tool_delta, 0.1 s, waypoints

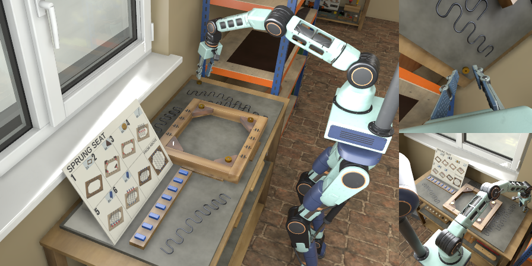R 72 974 1778, -14 97 20, -82 0 -57, 42. Base. Camera 1070, 3 60 80, 100 -5 0

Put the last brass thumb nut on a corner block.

R479497533498499495500 B500500500
